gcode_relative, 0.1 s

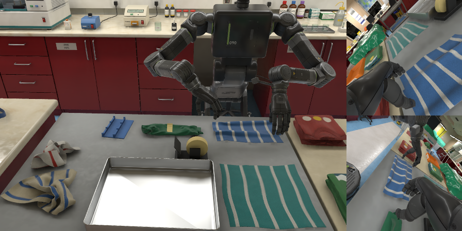R 503 -183 886, 0 2 -100, 16 99 2, 51, tips 15 14 124, 21 80 125, 4 80 125, -12 81 121, -27 82 109. L 523 97 845, 0 1 -100, -100 6 0, 81, tips 15 1 124, 21 -94 126, 4 -95 125, -13 -96 122, -28 -96 107. Base. Camera 1604 -273 1520, -86 -5 -51, -5 100 0

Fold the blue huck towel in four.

T1 G91 G1 X0.0 Y0.0 Z0.0 A0.0 B0.0 C0.0 S51.3
T2 G91 G1 X0.2 Y-0.1 Z-2.9 A0.0 B0.0 C0.0 S81.0
